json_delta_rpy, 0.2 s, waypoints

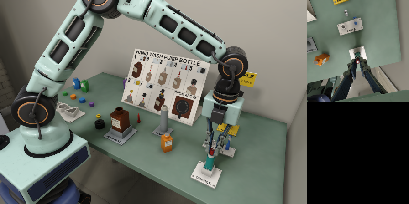R 286 -471 122, 0 1 -100, 1 -100 -1, 13. Base. Camera -203 -555 563, 73 46 -51, 54 -84 0

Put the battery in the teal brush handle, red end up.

{"arm": {"position": {"x": 0.2, "y": 0.6, "z": -3.1}, "rotation": {"roll": -0.2, "pitch": 0.0, "yaw": 0.0}, "grip": 0.20}}
